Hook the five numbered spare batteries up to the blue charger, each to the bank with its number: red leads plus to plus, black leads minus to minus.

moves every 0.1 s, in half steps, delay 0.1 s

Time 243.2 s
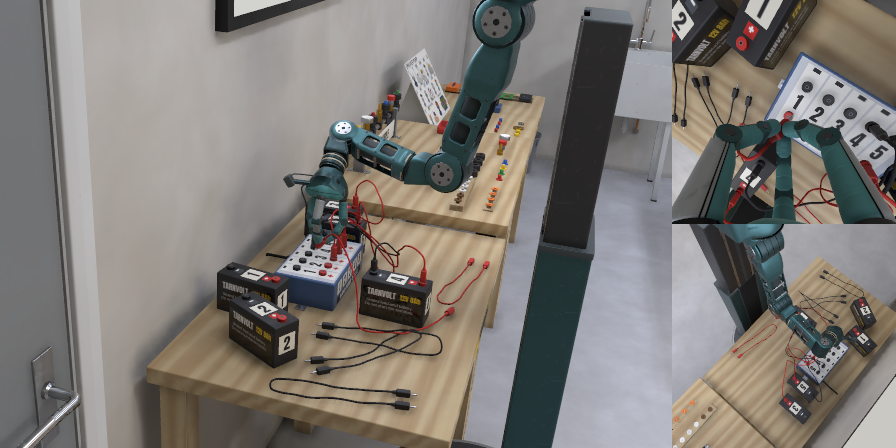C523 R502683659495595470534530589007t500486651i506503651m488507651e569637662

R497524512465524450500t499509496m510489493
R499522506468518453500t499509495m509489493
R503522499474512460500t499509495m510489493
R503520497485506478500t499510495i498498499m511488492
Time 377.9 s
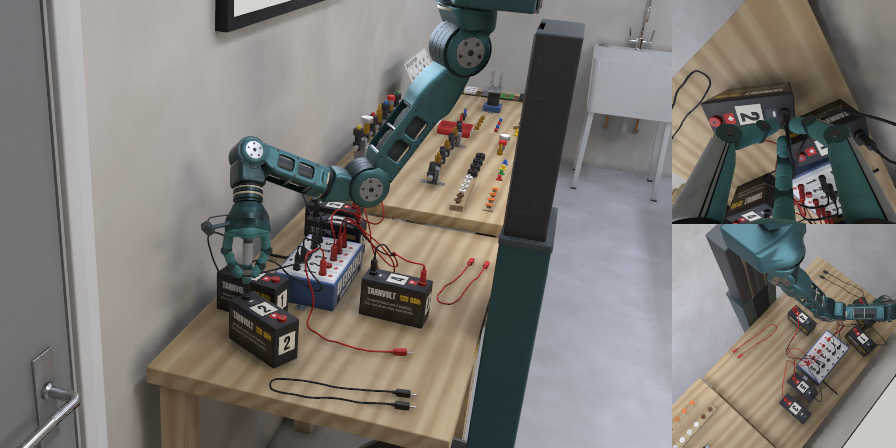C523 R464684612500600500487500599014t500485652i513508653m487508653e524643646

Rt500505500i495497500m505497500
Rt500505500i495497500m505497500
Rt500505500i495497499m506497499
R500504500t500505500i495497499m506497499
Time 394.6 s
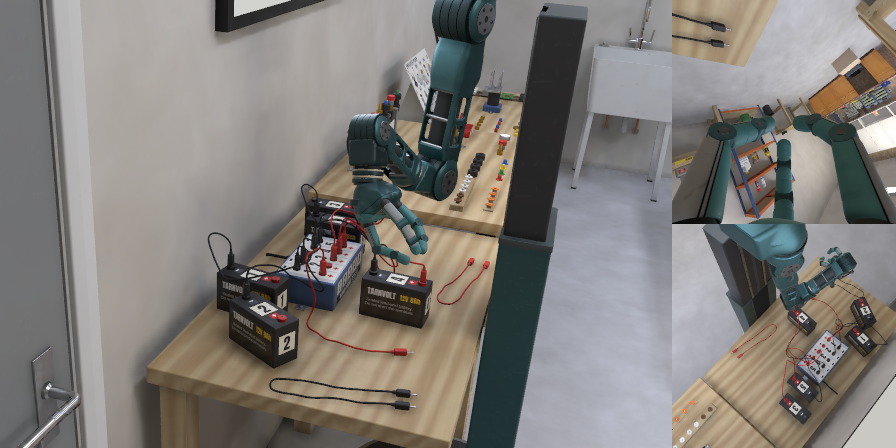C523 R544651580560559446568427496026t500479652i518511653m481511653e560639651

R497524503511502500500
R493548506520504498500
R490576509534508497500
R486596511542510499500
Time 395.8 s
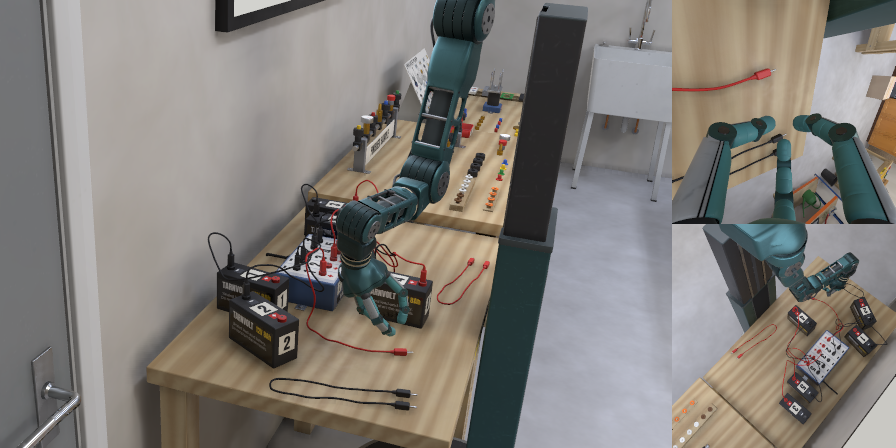C523 R539701592555584499559460430026t500479652i518511653m481511653e552634634

R499548558527526477500
R504526537514522482500
R504510517506512492500
hold
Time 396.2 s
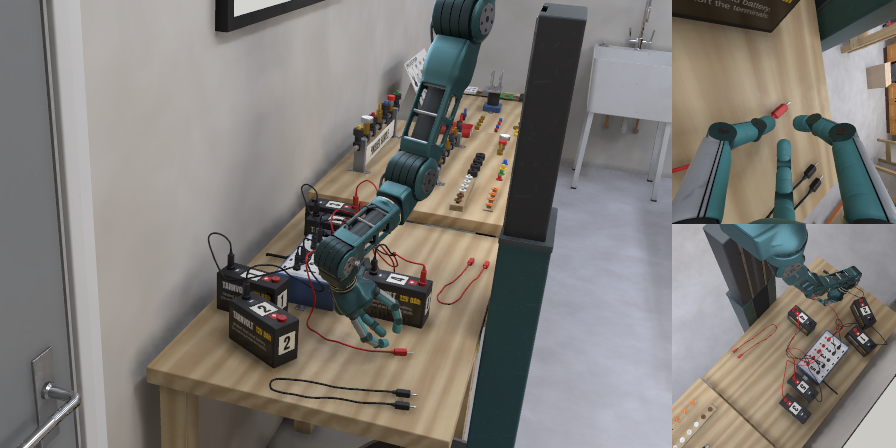C523 R538709602566575503542466416026t500479652i518511653m481511653e546632632

hold
hold
hold
hold
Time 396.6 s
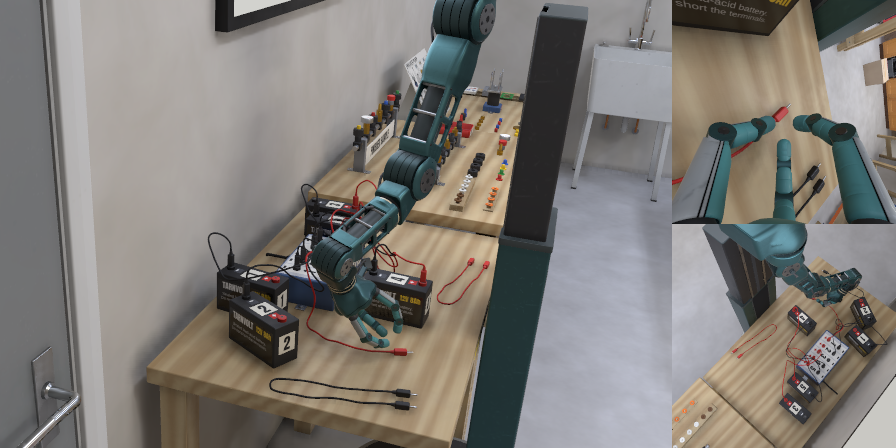C523 R539709602567575503541467415026t500479652i518511653m481511653e545632632

R518514504500498500500
R535528504500496500500
R538538503
R526538500
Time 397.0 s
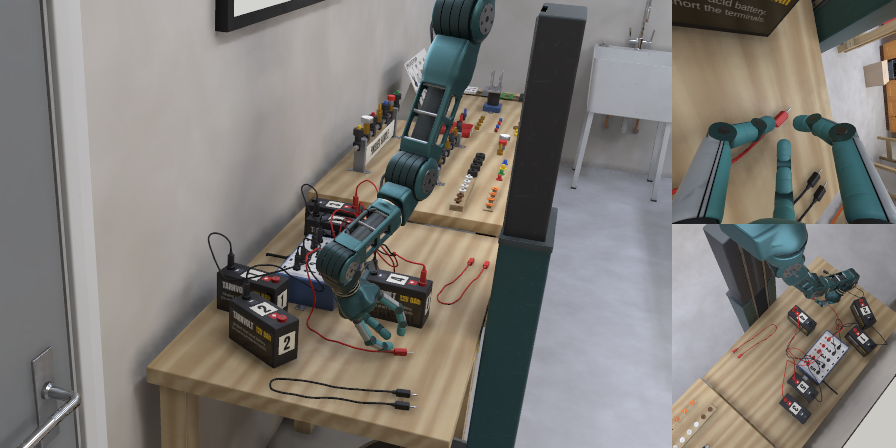C523 R543713603567574504542467416026t500479652i518511653m481511653e547633631

R512530499498500499500
R502518501
R497510501
Rt500497502
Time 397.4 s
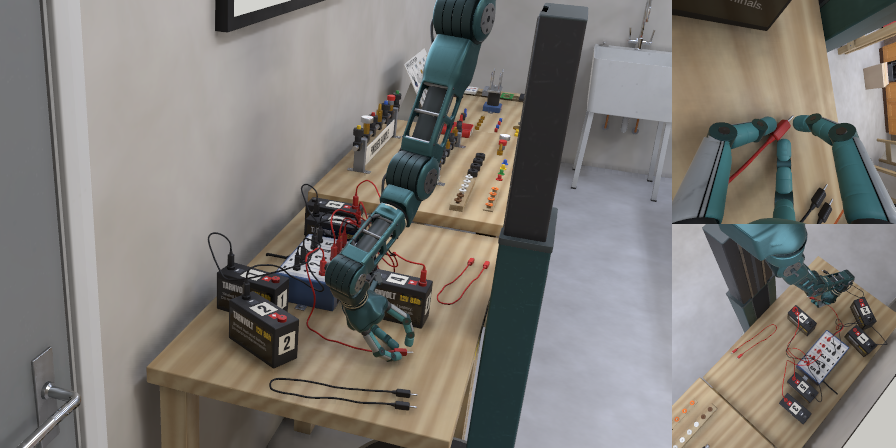C523 R546718603567574504542466416024t500481651i518511653m482510652e546632630

Rt500496502
Rt500495503
Rt500498502i497498500m500500501
Rt500502502i495497500m502499501
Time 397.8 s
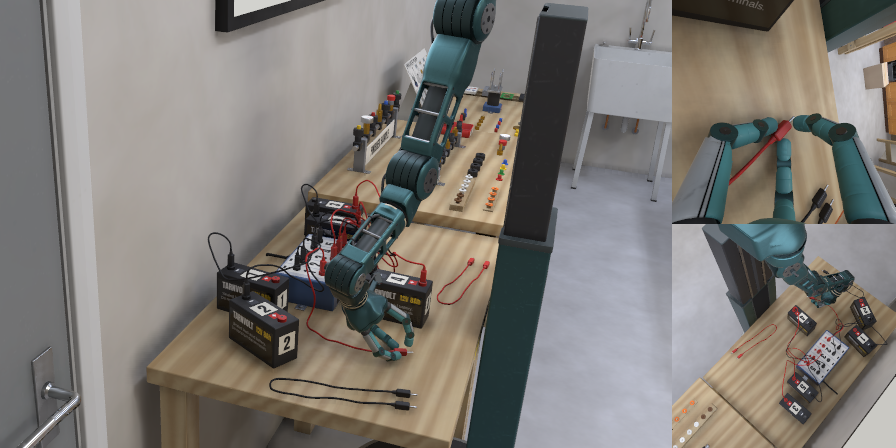C523 R546718603567574504542466416023t500482651i518511653m483510651e546632629

Rt500502501
Rt500503501i495497500m503498501
Rt500498501i495497500m498501501
R503506499500500500500i495497500
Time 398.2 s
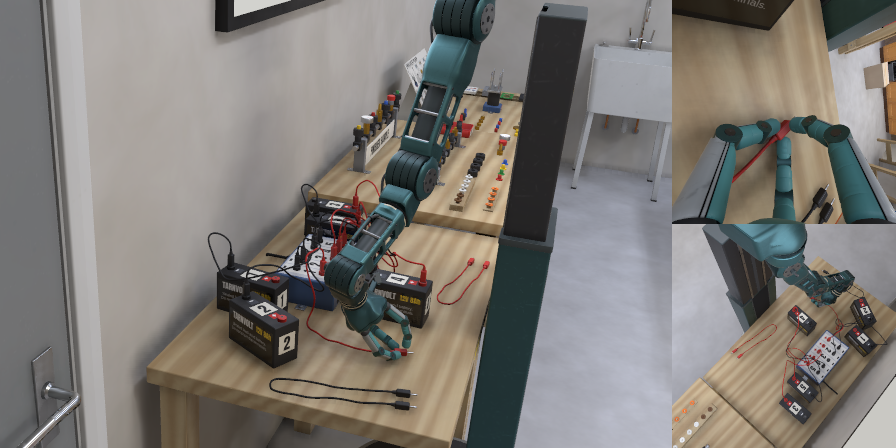C523 R545718603567574504542466416014t500486652i513508653m486508652e546632629

Ri495497500
Ri495497499
Ri495497499
Rt500502499i493496496m504498498
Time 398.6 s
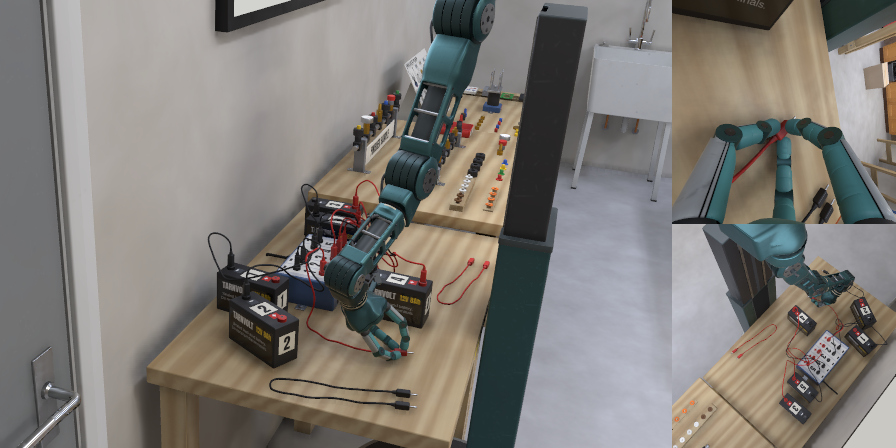C523 R546718603567574504542466416011t500486651i509505653m485508651e546631629

Rt500504499i492495495m506497498
R502498501
R500490500t500503499
R500478500t500504498m506497497
R500470500t500506497i496498498m508495496
R501474503t500507496m509494495
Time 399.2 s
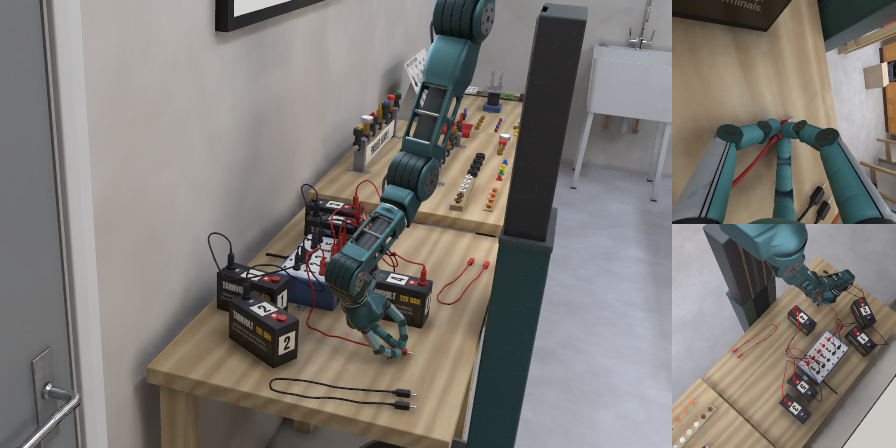C523 R546716603567574504542466416006t500486652i504502650m486508652e548633631

R500482500t500508497i497498499m510493495
R500490500t500508496i496498498m510493494
Rm510492494
Ri497498498m510492494
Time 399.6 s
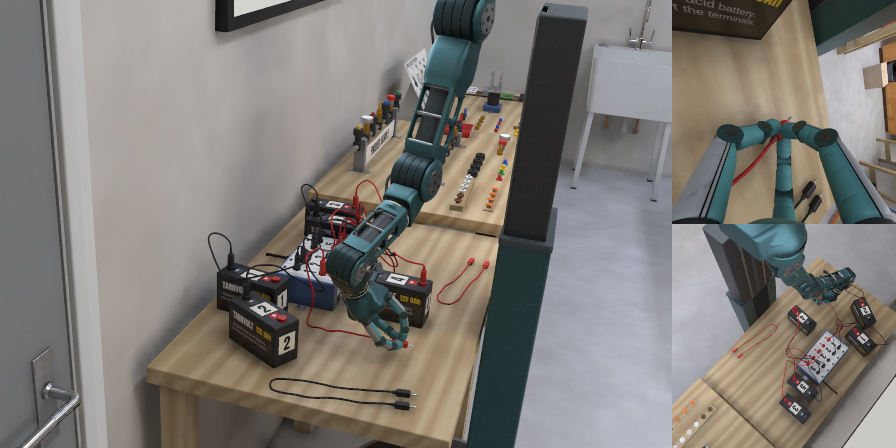C523 R546712603567574504542466416005t500487652i503502650m487508651e549634633

Rt500508496m510492494
Ri498498499m509491494
Rm509491494
R498498499499498502500t499509496m509491494
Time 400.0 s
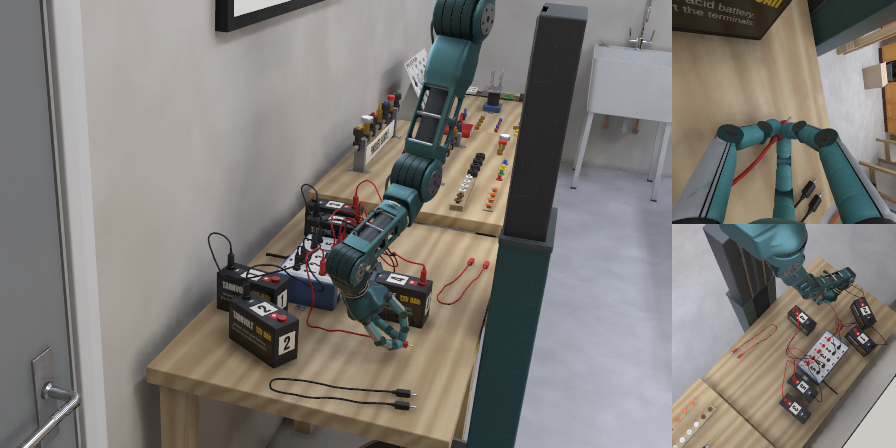C523 R546712603567574504542466416005t500487651i503502650m487508651e549634633

R492492499497488507500t499509496m509490494
R486486496493476516500t499509496m509490494
R480474496486466531500t499509495i499499499m509490493
R478460499482466542500t499509495i499499500m509490493
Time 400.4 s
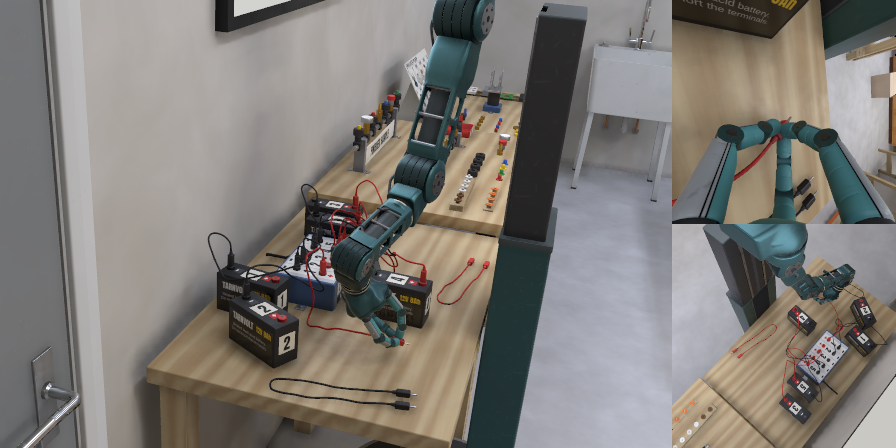C523 R543710602560580508554467422005t500487652i503502650m487508651e551635635

R482450505475486548500t499510495m510489493
R487448510470510548500t499511494i497498499m512488492
R486450511466534542500t499512493i495497497m513487490
R483454508467548531500t499513493m514486490
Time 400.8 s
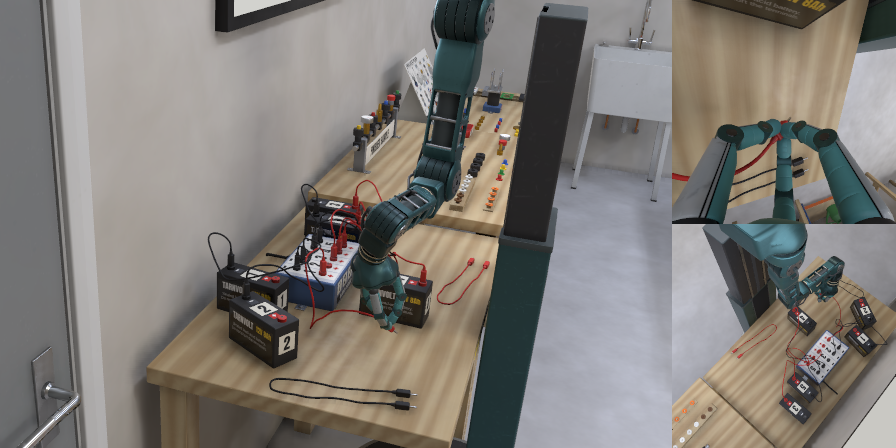C523 R539700603530595495568476430005t500487651i503502651m487508651e563639649

R479458504468556523500t499513493m514486490
R473460501470560518500t499513493i496497498m514486490
R469462502470562513500t499511494i499499499m511487491
R467464505472560510500t499508496i500499500m509489494
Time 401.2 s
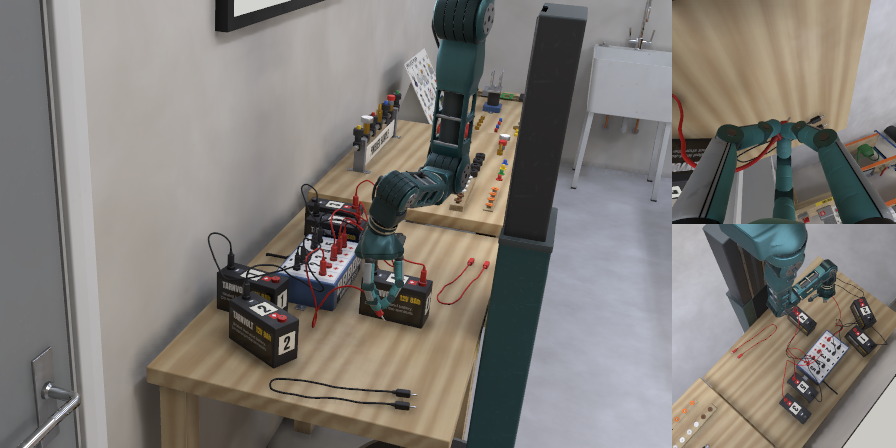C523 R532690603503593464536465413004t500487651i503502651m487508651e571639664

R464464508473562508500t499509495m509489493
R461462509473562506500t499509495m509489493
R458464512474564504500t499510495m509489493
R457466514475564502500t499510495m509489493
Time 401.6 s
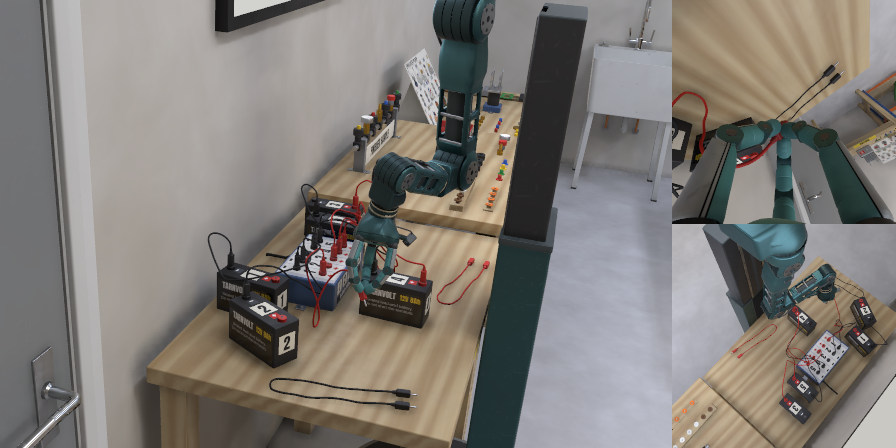C523 R524682604479584450499449414005t500487651i504502651m487508651e575639668

R455468518476564500500t499510495m509489493
R456468520478564501500t499510495m509489493
R455470524478564499500t499510495m509489493
R453472527477564497500t499510495m509489493
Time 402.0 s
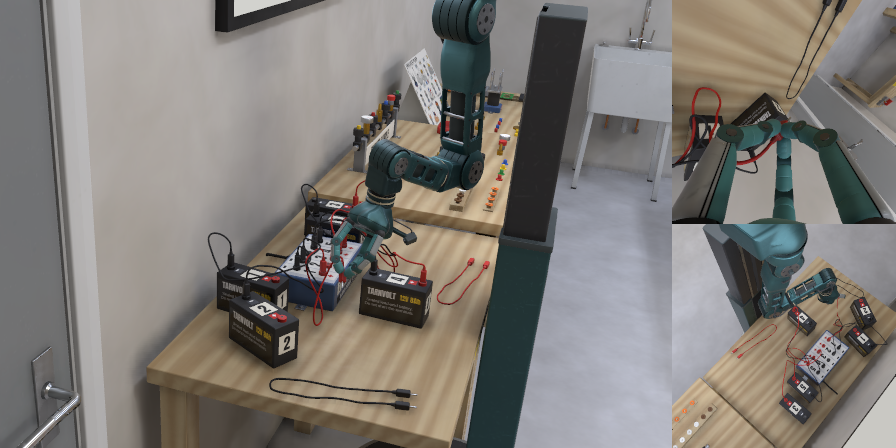C523 R515676608459577451467437429005t500487651i504502651m487508651e578638669

R454474530476564496500t499510495m509489493
R456476531476564496500t499510495m509489493
R457480534476564494500t499510495m509489493
R456482535477564492500t499510495m509489493
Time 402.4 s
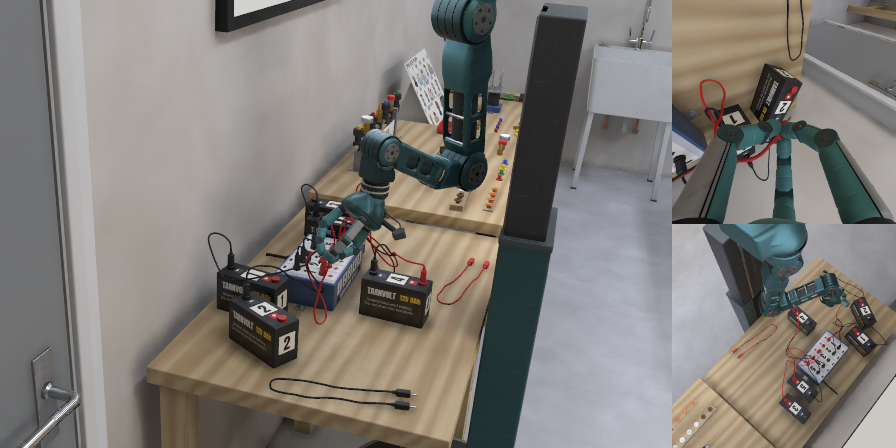C523 R505671615441571462439430463005t500487651i504502651m487508651e579638667

R456484535476562490500t499510495m509489493
R461486533478558490500t499510495m509489493
R475492522485538494500t499510495m509489493
Rt499510495m509489493
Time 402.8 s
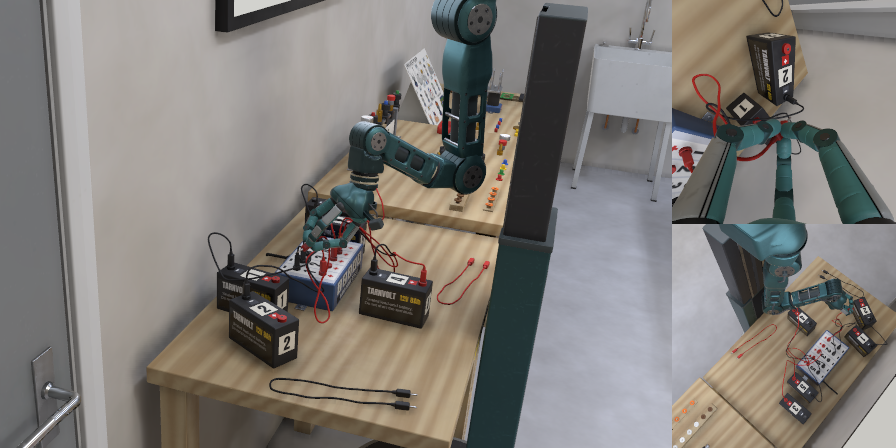C523 R496668622432570479427432505005t500487651i504502651m487508651e577639663

R499500502t499510495m509489493
Rt499510495m509489493
R498500504498504499500t499510495m509489493
R485498515490524493500t499510495m509489493
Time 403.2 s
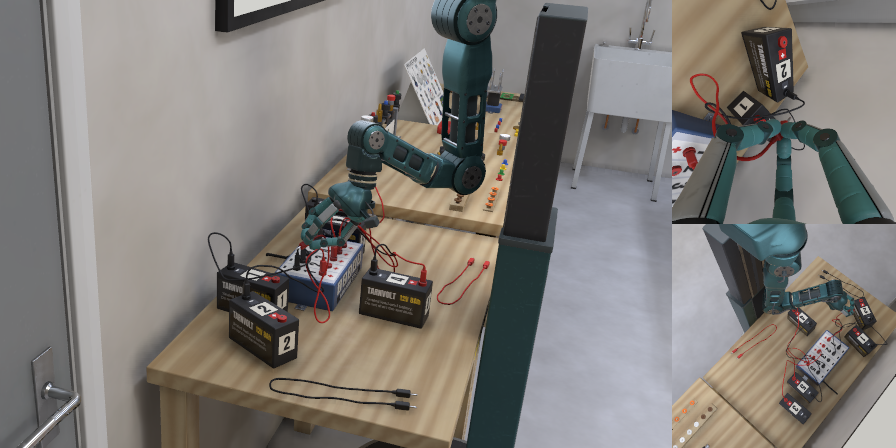C523 R496668623432570479427432507005t500487651i504502651m487508651e577639663

R468494528479546489500t499510495m509489493
R460494533472558484500t499510495m509489493
R458496532471558481500t499510495m509489493
R459500530469556480500t499510495m509489493
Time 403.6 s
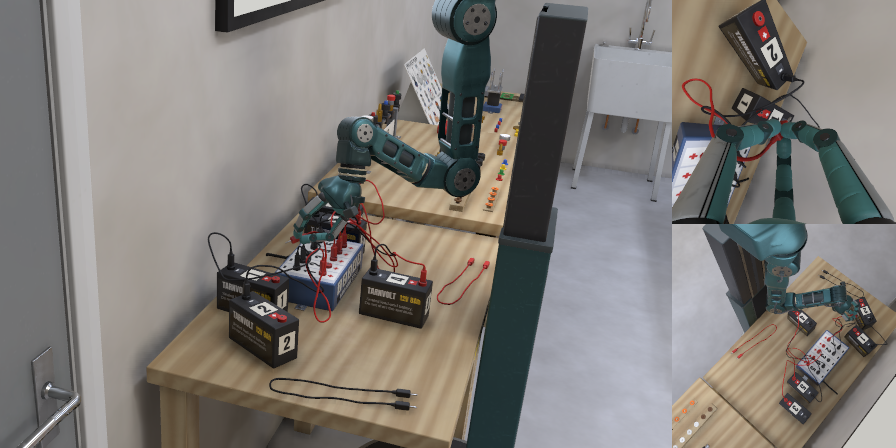C523 R490667628434574490429442539005t500487651i504502651m487508651e574639661

R458500525468556477500t499510495m509489493
R460504522466554474500t499510495m509489493
R460506517464550471500t499510495m509489493
R464510513463546469500t499511494i499499499m511488492
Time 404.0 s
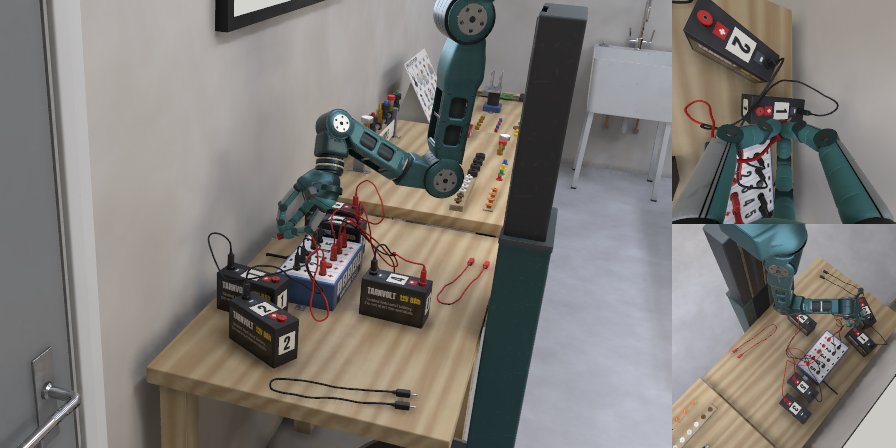C523 R481668634447585495446471579005t500487651i504502651m487508651e562639658

R466512507462544466500t499510495m509489493
R474516504461542463500t499511494m511488492
R484518502463542460500t499510495m510488493
R493520501466540459500t499512494i498498499m511487492
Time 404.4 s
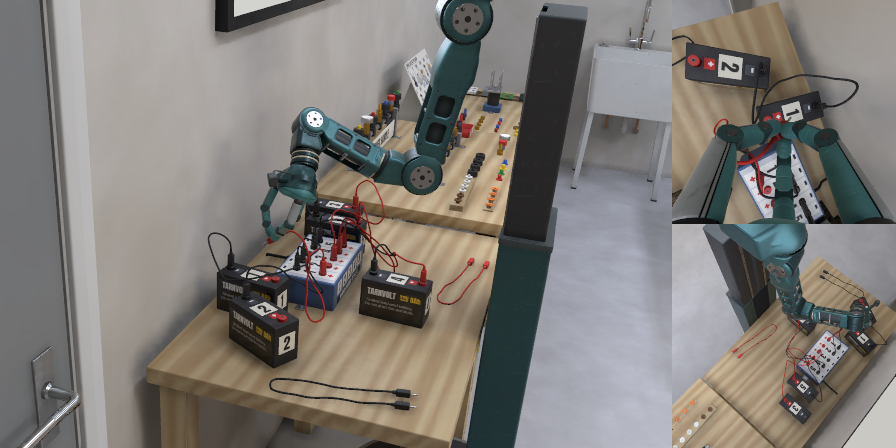C523 R476671635468593484471506595005t500487651i504502650m487508651e553638659

R497522501468540458500t499513493i497498498m513486490
R501524503472540455500t499513493i496497498m514485490
R505524504474540454500t499509496i499499500m509489494
R506522507475542452500t499509496m509489494
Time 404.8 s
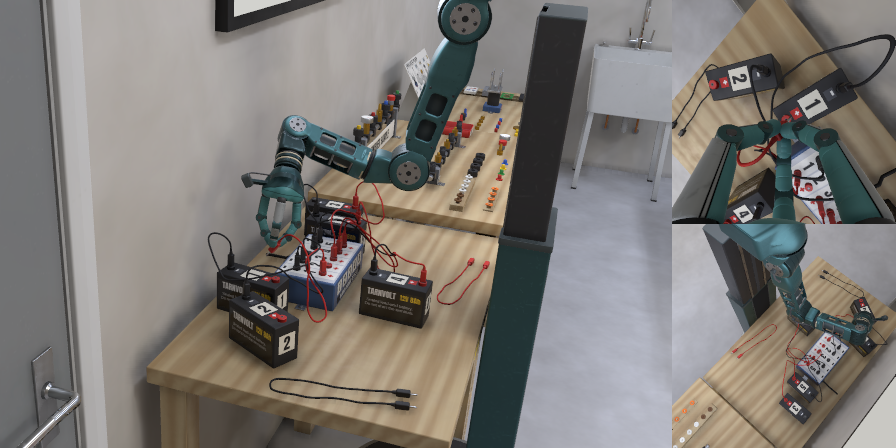C523 R477676635492595470505531595005t500487651i503502651m487508651e547637661

R505522509477544453500t499509495m509489493
R502522510480544452500t499510495m509489493
R499522508481542453500t499510494m510488492
R494520504484540456500t499510495m509489493
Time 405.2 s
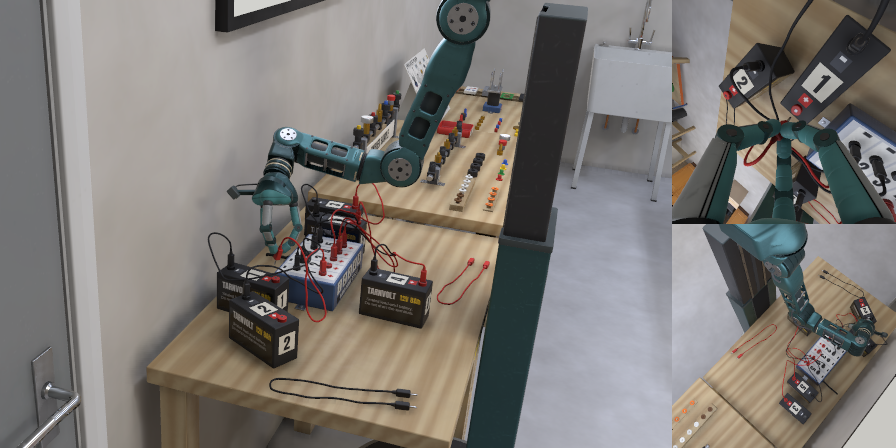C523 R478680636512588454545536582005t500487651i504502651m487508651e543636663

R491520500486534461500t499510495m509489493
R494520499493520477500t499510495m509489493
R498518499t499510495m509489493
R500512500t499510495m509489493
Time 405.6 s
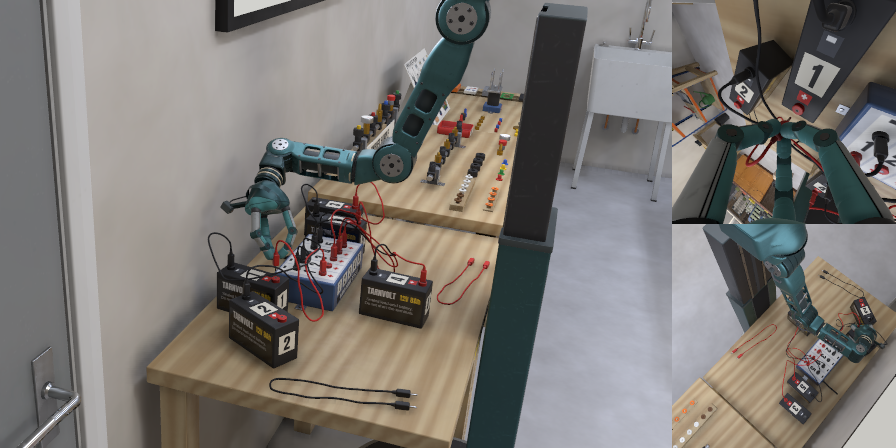C523 R477684636520582446564531571005t500487651i504502651m487508651e540635665

Rt499510495m509489493
Rt499510495m509489493
Rt499510495m509489493
Rt499510495m509489493
Rt499510495m509489493
R500502500t499510495m509489493
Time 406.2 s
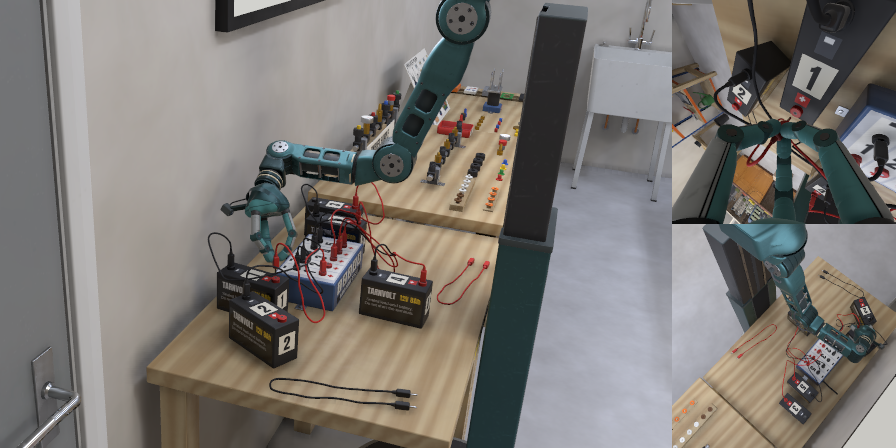C523 R477685636520582447563531571005t500487651i504502651m487508651e540635665

R502510501501500498500t499510495m509489493
R501518503t499510495m509489493
R499520502t499510495m509489493
R499514502t499510495m509489493
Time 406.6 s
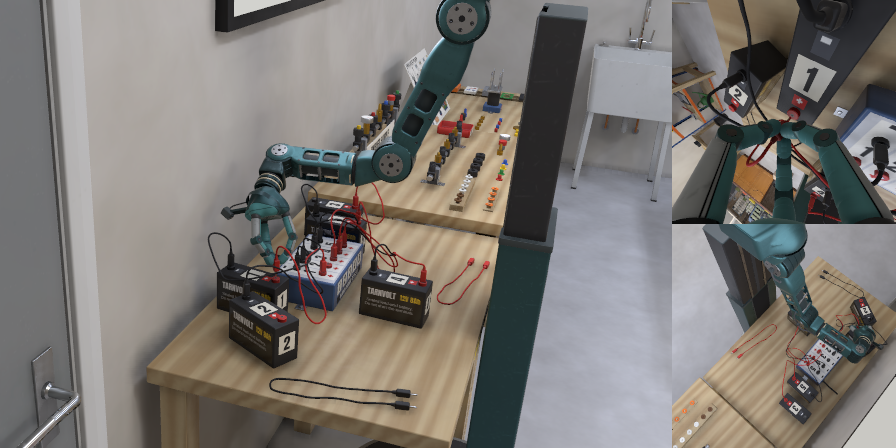C523 R477687636520582447563530571005t500487651i503502651m487508651e540635665

Rt499510495m509489493
R500502500t499510495m509489494
R500504500t499510495m509489494
R500506500t499510495m509489494
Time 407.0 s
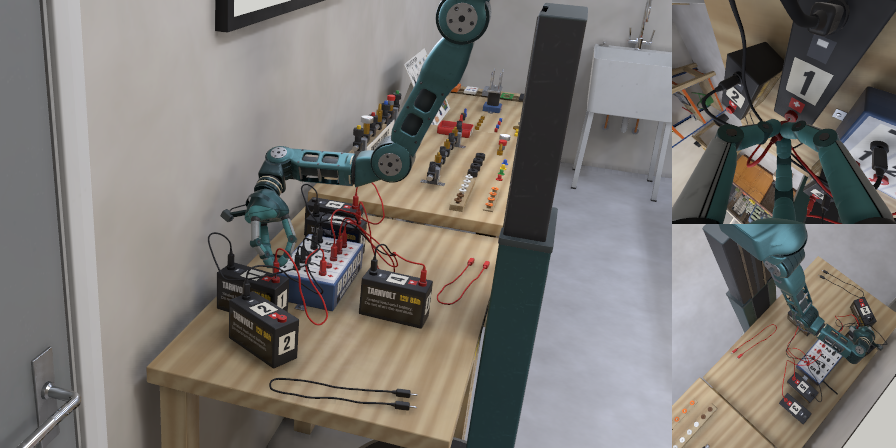C523 R477689636520582447563530571005t500487651i503502651m487508651e539635665

R501508498t499510495m510488493
R501508498t499512494i498499499m512487492
Rt499513493i497498498m513486490
Rt499513493m514485490
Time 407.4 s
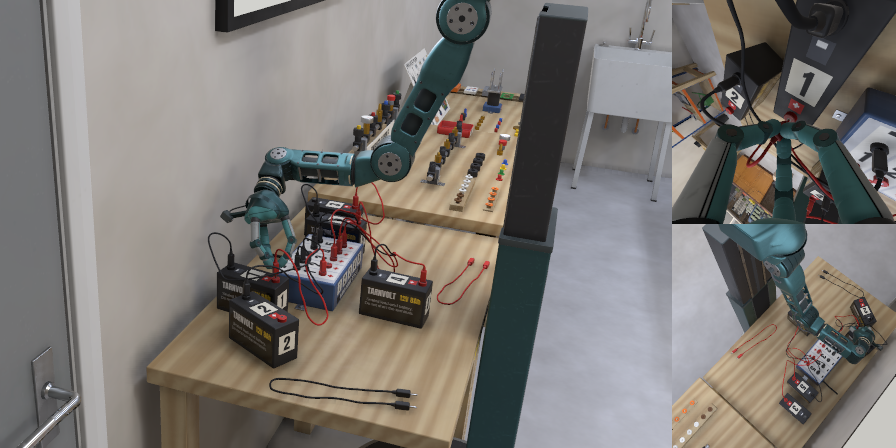C523 R477689636520582447563531571004t500487651i503502651m487508651e539634665

R502508496t499513493m513485490
Rt499512493m512486491
Rt499512493i498498499m512486491
Rt499512493m512485491
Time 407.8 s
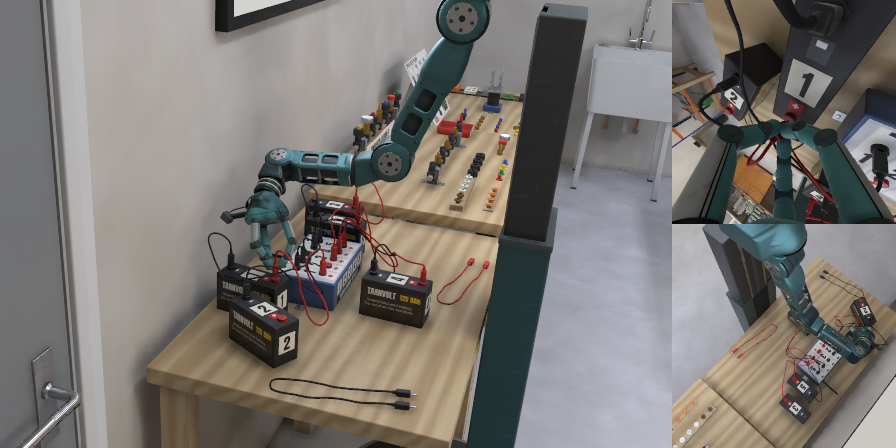C523 R477690636520582447563531571004t500487651i503502651m487508651e539634665

R503502499t499512494m512485491
Rt499512494m512485491
R500500500t499508496i498499499m509491494
Rt500502499i499500500m502498499
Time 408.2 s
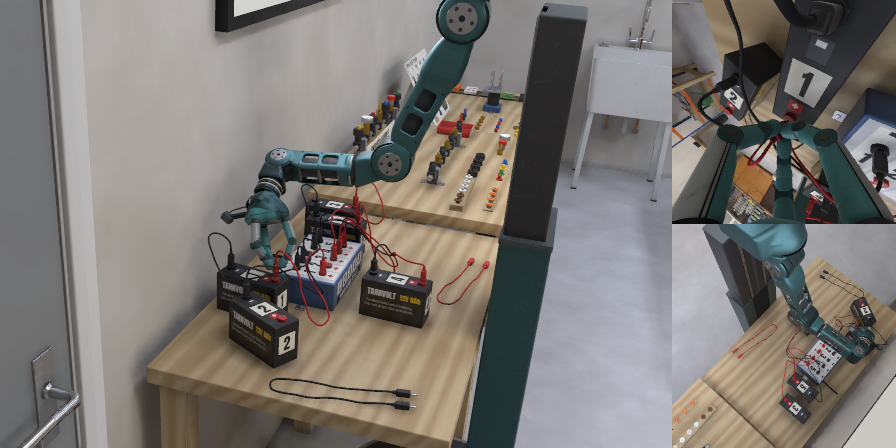C523 R477690636520582447563530571005t500487651i503502651m487508651e539634665

R501500498t500499500i501500500m499500500
R500498500t500499500i502501500m499501500
R500496500508502501500t500498500i503501500m499501500
R502490496526502509500t500498499i503502500m498501499
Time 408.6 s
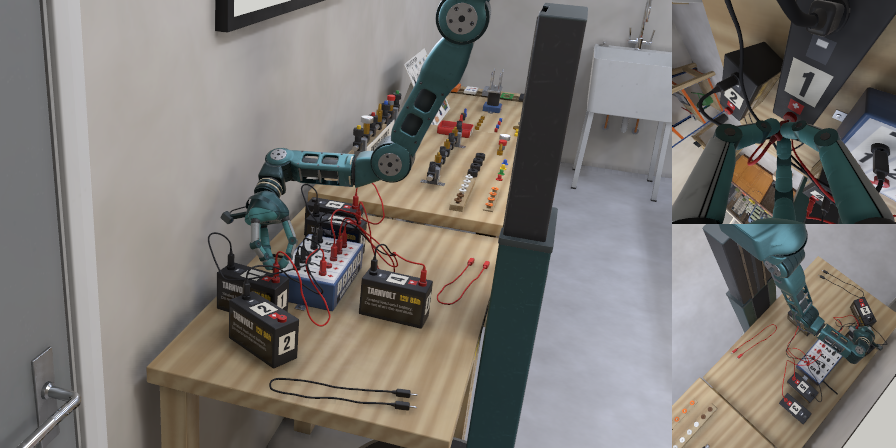C523 R477690636520582447564530571008t500485652i504502650m485509651e539635665

R507484490544502515500t500497499i503502500m498501499
R508478486551502518500
R507478484553504519500t500499500
R507480484553504519500t500500501i507504501m500500501
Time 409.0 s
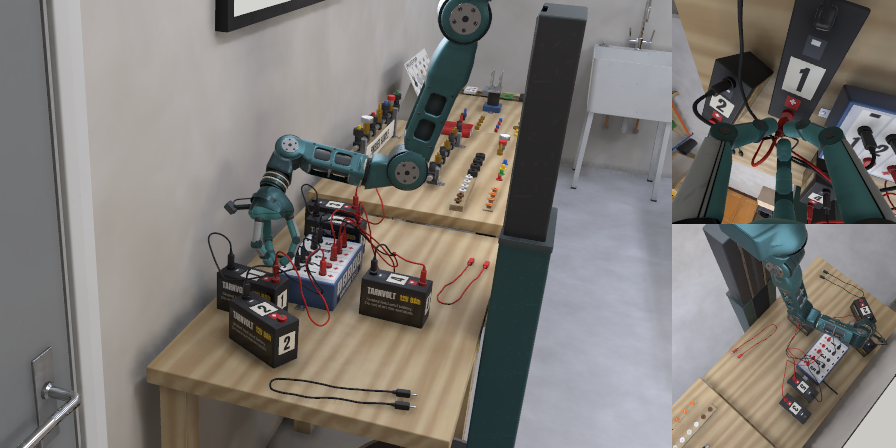C523 R477686635510596474563514577014t500482651i507504650m483510650e547637660

R506484485545504517500t500499501i509505501
R504490491526502509500i508505502m500500502
Rt500498501
hold
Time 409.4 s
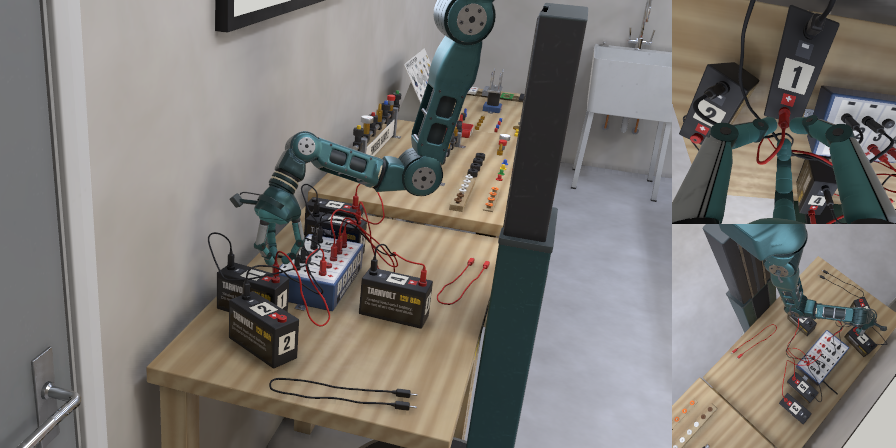C523 R478684633501600500564499577021t500481652i516509652m483510652e553638656

R499500502500500500500i501501500
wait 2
Rt500504500i497498500m504498500
Rt500505500
Rt500505500i496498500m505497500
